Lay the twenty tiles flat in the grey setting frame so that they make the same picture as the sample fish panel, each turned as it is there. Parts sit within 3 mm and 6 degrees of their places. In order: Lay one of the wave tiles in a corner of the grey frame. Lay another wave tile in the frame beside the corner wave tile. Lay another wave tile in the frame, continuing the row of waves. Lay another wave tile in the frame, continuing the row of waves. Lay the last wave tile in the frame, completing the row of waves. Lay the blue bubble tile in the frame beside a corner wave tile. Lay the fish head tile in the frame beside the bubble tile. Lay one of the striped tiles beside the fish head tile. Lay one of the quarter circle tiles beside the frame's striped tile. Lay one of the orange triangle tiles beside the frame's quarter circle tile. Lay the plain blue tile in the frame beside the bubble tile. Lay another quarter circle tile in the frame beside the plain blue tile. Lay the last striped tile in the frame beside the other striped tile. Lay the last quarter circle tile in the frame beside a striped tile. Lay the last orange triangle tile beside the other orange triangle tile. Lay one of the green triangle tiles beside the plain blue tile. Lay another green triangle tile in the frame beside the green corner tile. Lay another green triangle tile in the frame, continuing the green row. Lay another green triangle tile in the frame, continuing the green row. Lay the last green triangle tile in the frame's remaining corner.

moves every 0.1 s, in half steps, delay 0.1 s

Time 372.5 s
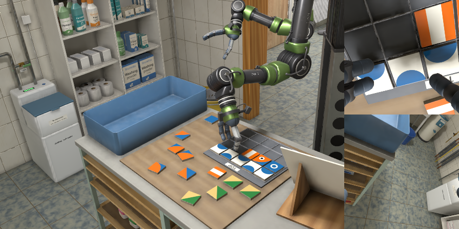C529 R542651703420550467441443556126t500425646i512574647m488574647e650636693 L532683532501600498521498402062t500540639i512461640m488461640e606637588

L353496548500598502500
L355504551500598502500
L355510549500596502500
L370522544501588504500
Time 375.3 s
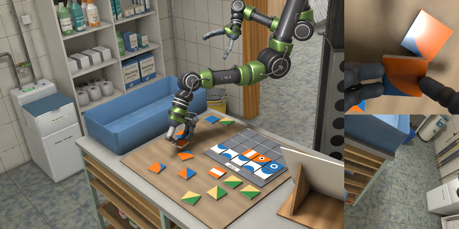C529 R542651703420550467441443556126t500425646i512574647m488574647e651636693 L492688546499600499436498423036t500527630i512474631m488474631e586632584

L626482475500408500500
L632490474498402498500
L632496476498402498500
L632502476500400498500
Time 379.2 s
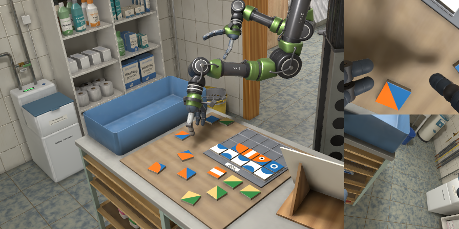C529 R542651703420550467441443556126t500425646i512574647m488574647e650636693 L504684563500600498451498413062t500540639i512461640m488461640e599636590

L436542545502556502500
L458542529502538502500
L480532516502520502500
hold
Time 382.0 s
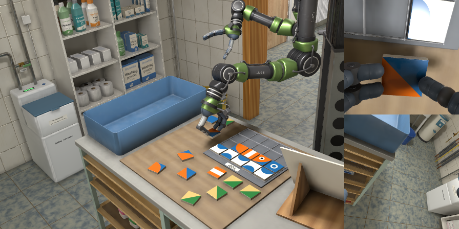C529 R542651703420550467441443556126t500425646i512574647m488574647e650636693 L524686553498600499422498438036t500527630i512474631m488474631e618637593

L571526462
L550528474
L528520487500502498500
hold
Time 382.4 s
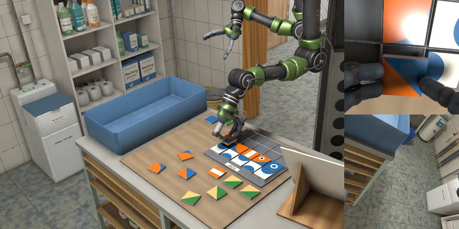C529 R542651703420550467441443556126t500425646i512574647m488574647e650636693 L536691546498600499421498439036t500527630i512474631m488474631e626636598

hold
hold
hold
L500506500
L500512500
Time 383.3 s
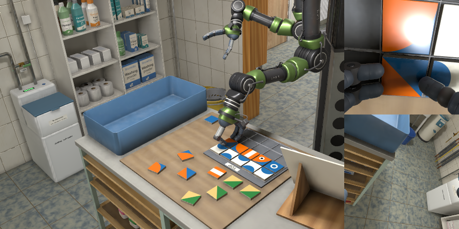C529 R542651703420550467441443556126t500425646i512574647m488574647e650636693 L536694546499600499420499440036t500527630i512474631m488474631e627636599

hold
L502498500t500494497i500505498m500505498
Lt500498499i500502499m500502499
L502494500t500501500i500499500m500499500
L502492500t500502500i500497500m500497500
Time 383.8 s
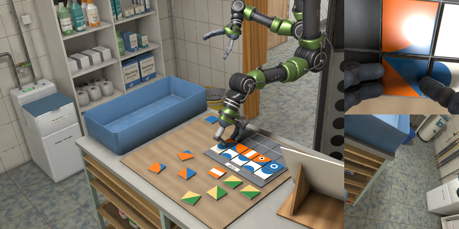C529 R542651703420550467441443556126t500425646i512574647m488574647e650636693 L536694546499600499420498440036t500527629i512474631m488474631e627636599

L502486500t500504500i500496500m500496500
L502480502t500510506i500490506m500490506
L498470516t500509508i500492507m500492507
L493462537500498500500t500508508i500494507m500494507
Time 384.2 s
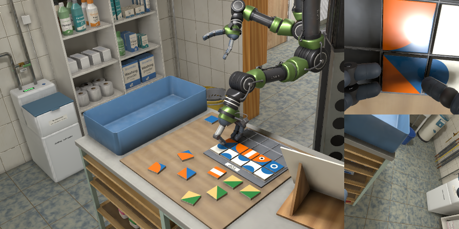C529 R542651703420550467441443556126t500425646i512574647m488574647e650636693 L536692546499600499420498440045t500531631i512469632m488469632e627636599

L486460569t500505504i500496504m500496504
L480466598t500503502
L475476622500498500500t500501501
L472486634
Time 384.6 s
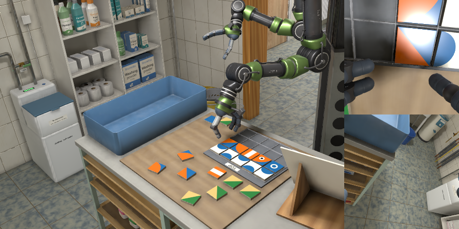C529 R542651703420550467441443556126t500425646i512574647m488574647e650636693 L534686556499600499421498439061t500540638i512461640m488461640e629636598

L471496639500496500500
L471506638
L472518628
L476528610502498500500
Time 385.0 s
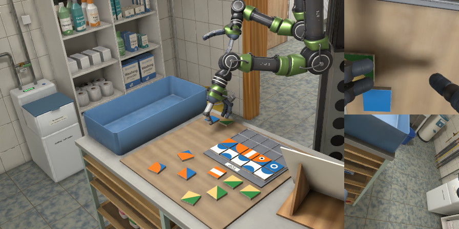C529 R542651703420550467441443556126t500425646i512574647m488574647e650636693 L529685580499600498422498438062t500540639i512461640m488461640e629636593

L482534582
L491536555
L497524528
L501512510
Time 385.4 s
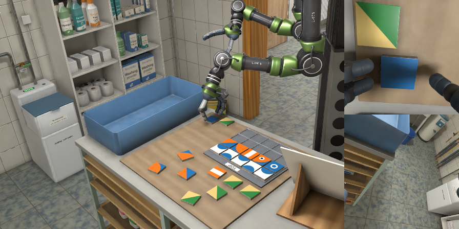C529 R542651703420550467441443556126t500425646i512574647m488574647e650636693 L525690596499600498423498437062t500540639i512461640m488461640e624637591

hold
hold
hold
hold
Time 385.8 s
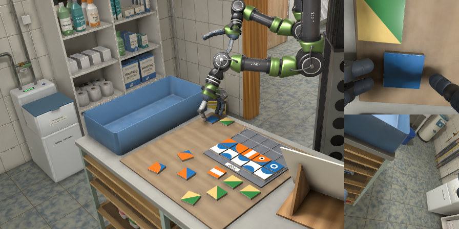C529 R542651703420550467441443556126t500425646i512574647m488574647e650636693 L525692597499600499422498437062t500540639i512461640m488461640e623637591

hold
L502516500t500492491i500509491m500509491
L502530500t500488491i500512491m500512491
L502528498t500489492i500511493m500511493
L502514498t500491497i500509498m500509498
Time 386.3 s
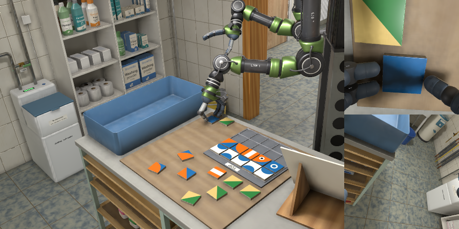C529 R542651703420550467441443556126t500425646i512574647m488574647e650636693 L525695597499600499422498437043t500531631i512471632m488471632e623637591

Lt500493499i500506499m500506499
Li500500499m500501499
L502498498500498500500t500498499i500502499m500502499
L502494498t500495497i500504498m500504498
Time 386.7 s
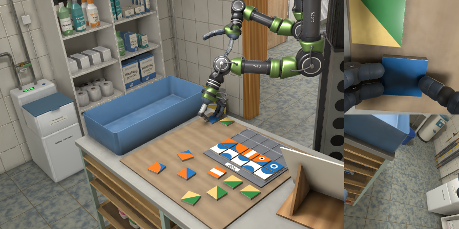C529 R542651703420550467441443556126t500425646i512574647m488574647e650636693 L525696597498600498422498437036t500526630i512473631m488474631e623637591

L502484500i500505498m500505498
L504474499t500494497i500506498m500506498
L512462487500494500500
L524454469500484500500t500493497i500506498m500506498
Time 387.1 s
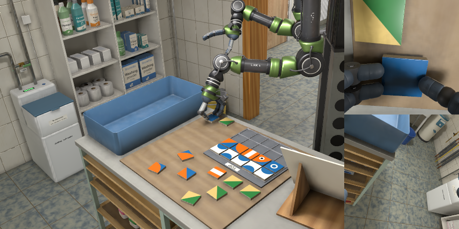C529 R542651703420550467441443556126t500425646i512574647m488574647e650636693 L525693597499600499423498436036t500527630i512474631m488474631e623637591

L539454442500470500500t500492496m500507498
L552460418500458500500
L565472397500448500500
L572482386500442500500
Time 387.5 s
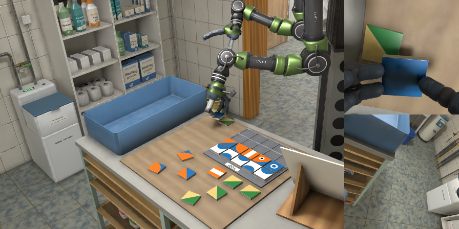C529 R542651703420550467441443556126t500425646i512574647m488574647e650636693 L531686587499600499436498423036t500527629i512474631m488474631e628636591

L577492382500438500500
L577496380498436500500
L577498380498436500500
L579500381498438500500
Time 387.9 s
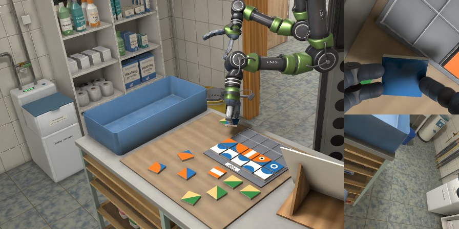C529 R542651703420550467441443556126t500425646i512574647m488574647e650636693 L544684566499600499468499405036t500527629i512474631m488474631e635635595

L577500380498438498500
L577500380498438498500
L577500379498438498500
L577500379498438500500
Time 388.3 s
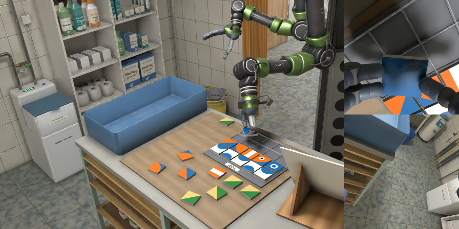C529 R542651703420550467441443556126t500425646i512574647m488574647e650636693 L557684546500600499505499400036t500527629i512474631m488474631e634635601

L577504379498438498500
L575508380498438498500
L570516390496444498500
L560524405496452498500
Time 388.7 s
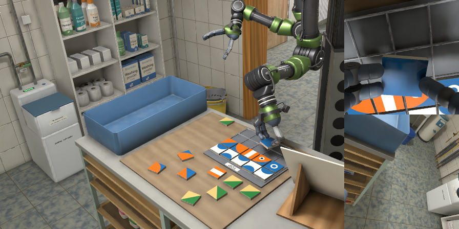C529 R542651703420550467441443556126t500425646i512574647m488574647e650636693 L570685525500600500541500409036t500527629i512474631m488474631e626636602

L545532431498464498500
L530532453498476500500
L517524476498486500500
hold
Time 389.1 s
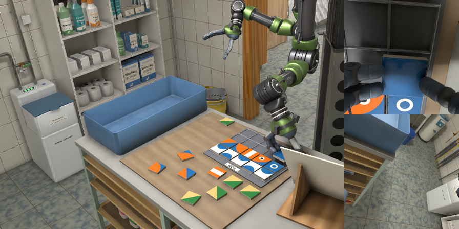C529 R542651703420550467441443556126t500425646i512574647m488574647e650636693 L578691513501600499559499419036t500527629i512474631m488474631e619637597

hold
L502498500
hold
L502500500
L500506500
L498514502
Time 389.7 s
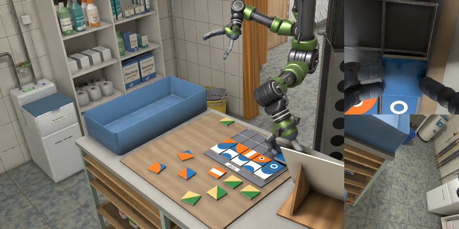C529 R542651703420550467441443556126t500425646i512574647m488574647e650636693 L578691512501600498561498421036t500527629i512474631m488474631e618637596

L498516502
L498516502
hold
hold
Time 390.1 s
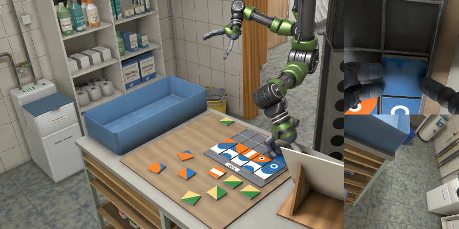C529 R542651703420550467441443556126t500425646i512574647m488574647e650636693 L578694512501600498561498421036t500527629i512474631m488474631e618637596

hold
L502500502t500496498i500503499m500503499
L502498502t500499500i500500501m500500501
L502496502t500502500i500498500m500498500
L502492500t500503500i500497500m500497500
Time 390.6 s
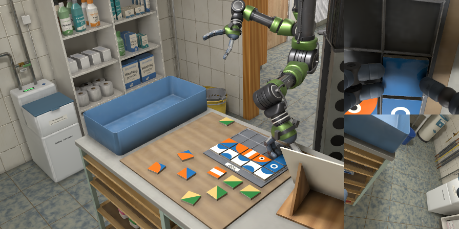C529 R542651703420550467441443556126t500425646i512574647m488574647e650636693 L578694512501600498561498420036t500527629i512474631m488474631e618637596

L502486500t500505500i500495500m500495500
L500480500t500511509i500489508m500488508
L490474501500504500500m500490508
L473466503500510500500t500507507i500492507m500493506
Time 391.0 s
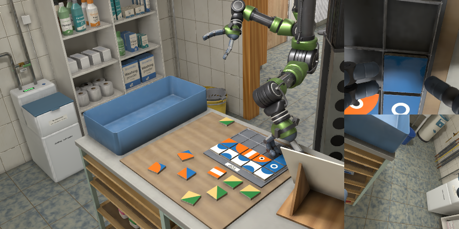C529 R542651703420550467441443556126t500425646i512574647m488574647e650636693 L578692512501600498561498420053t500536634i512466635m488465636e618637596

L443460505500520500500i500497503m500498503
L413458505500530500500
L382464506500540500500
L368474508500546500500
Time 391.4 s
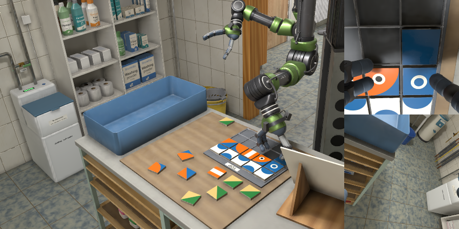C529 R542651703420550467441442556126t500425646i512574647m488574647e650636693 L567685513501600498550498413062t500540639i512460640m488461640e616637594

L358484511502550500500
L356490511502552502500
L356494511502552502500
L356498511500550502500
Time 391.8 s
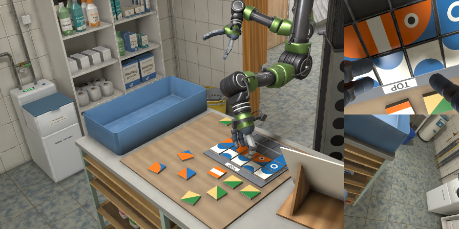C529 R542651703420550467441443556126t500425646i512574647m488574647e650636693 L542683515501600498522498402062t500540639i512461640m488461640e607637586

L356498511500550502500
L356498511500550502500
L356498511500552502500
L356498511500552502500
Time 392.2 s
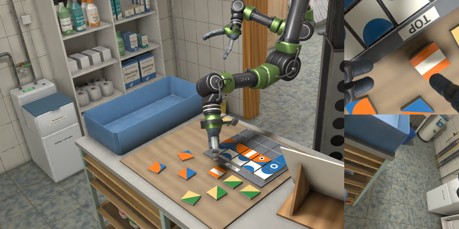C529 R542651703420550467441443556126t500425646i512574647m488574647e650636693 L516683516501600498492498400062t500540639i512461640m488461640e594634579

L356500511500552502500
L356502509502550502500
L358512509502550502500
L362520509500548504500
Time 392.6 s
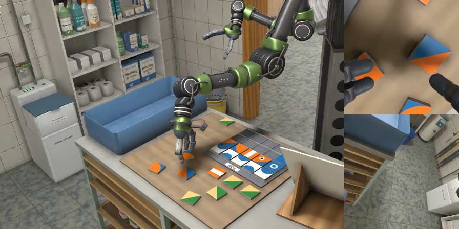C529 R542651703420550467441443556126t500425646i512574647m488574647e650636693 L490683518501600499461499408062t500540639i512461640m488461640e577627574

L382532508500542504500
L405538506500534504500
L439534503500524502500
L468526502
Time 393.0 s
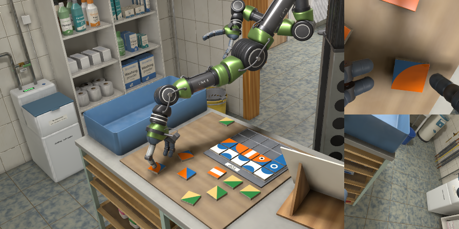C529 R542651703420550467441443556126t500425646i512574647m488574647e651636693 L470689520500600499440499420062t500540639i512461640m488461640e560615568

L490514501500506502500
hold
hold
hold
